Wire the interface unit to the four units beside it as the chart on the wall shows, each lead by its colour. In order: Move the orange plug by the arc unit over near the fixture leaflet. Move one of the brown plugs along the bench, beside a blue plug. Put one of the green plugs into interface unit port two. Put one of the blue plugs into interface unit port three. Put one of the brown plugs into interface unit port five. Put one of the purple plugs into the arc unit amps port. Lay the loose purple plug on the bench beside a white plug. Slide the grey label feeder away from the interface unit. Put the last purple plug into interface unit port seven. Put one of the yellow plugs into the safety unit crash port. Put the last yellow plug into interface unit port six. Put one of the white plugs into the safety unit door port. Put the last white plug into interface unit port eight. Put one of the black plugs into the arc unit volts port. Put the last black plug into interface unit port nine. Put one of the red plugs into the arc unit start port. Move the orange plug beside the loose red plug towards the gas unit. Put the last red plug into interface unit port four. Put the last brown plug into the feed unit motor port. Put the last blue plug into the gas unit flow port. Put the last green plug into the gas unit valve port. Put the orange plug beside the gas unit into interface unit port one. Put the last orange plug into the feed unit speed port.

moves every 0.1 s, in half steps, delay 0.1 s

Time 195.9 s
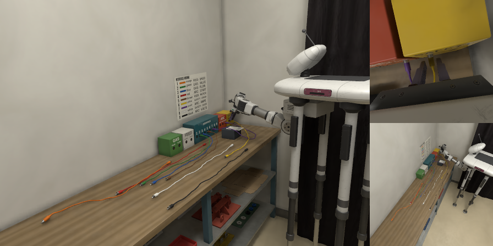C515 R593649813466590527561500579026e599598709

R497452418498480500500
R487472401500476498500
R481490389500474498500e447484422
R477498386498472500500e447502422
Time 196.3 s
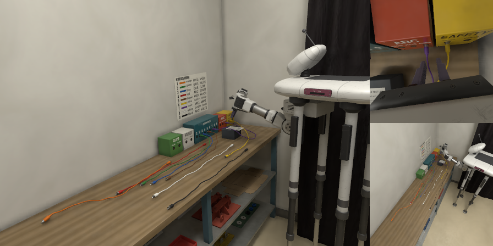C515 R592640795463590521549500587026e592589697

R477500388498470500500
R477502390498470498500
R477502388498470498500
R477500388498468500500
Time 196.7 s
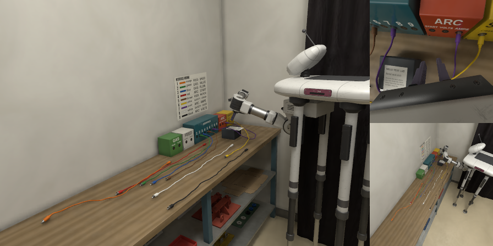C515 R587640772459590513530500595026e582587680

R477500386498466500500
R477502388498466498500
R477500388498466498500
R477500388500466500500
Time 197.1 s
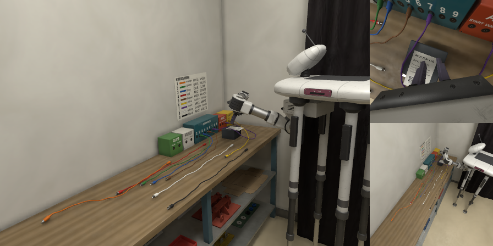C515 R582640748457590503507500600026e578584663

R477500386500466500500
R477502386498466498500
R477500388498466498500
R479500388498466500500
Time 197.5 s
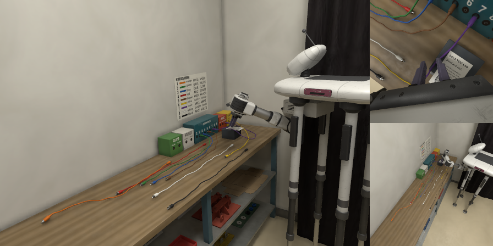C515 R577640724458591493483500598026e577581644

R477500388498466500500e514498408
R477502388500466500500e518504407
R477502388500466500500e523504405
R479500388498468498500e523518407
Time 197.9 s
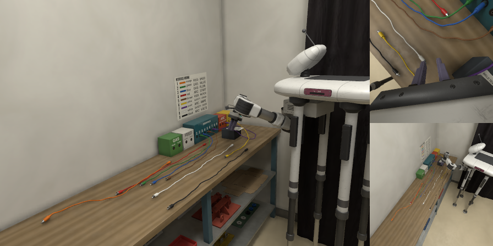C515 R572640700461590483459499591026e580580624

R479498390498470498500e528524408
R477500390500470500500
R477500390500470500500
R477500390498472500500
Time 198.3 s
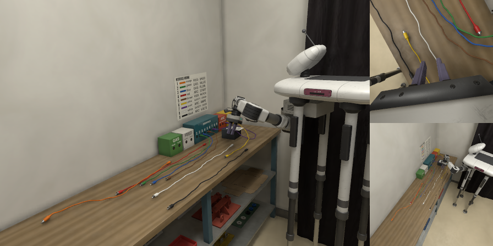C515 R568640677466591475440499580026e587584603

R477506392498472500500
R478514394500474500500
R484528411500478500500
R489542441498484500500
